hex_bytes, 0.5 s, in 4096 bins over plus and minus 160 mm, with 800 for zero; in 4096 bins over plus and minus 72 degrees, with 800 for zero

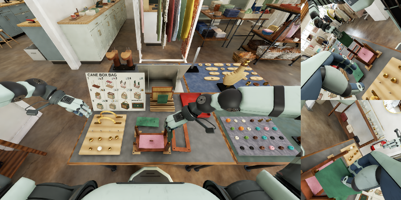R 98 456 196, -6 100 6, -97 -4 -22, 1, tips 13 32 104, 17 46 105, 3 44 104, -11 41 102. L -324 428 257, 17 98 -3, -97 17 14, 30, tips 12 -18 105, 20 -60 105, 5 -61 106, -8 -34 56. Base. Head 0 50. Camera 678, 0 77 64, 100 0 0

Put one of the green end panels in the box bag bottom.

7D07F98367E782E7F5FFF8008008008008008008008008008008008007FC803802800800800A09800800800800800800800800800800800800800800800800800
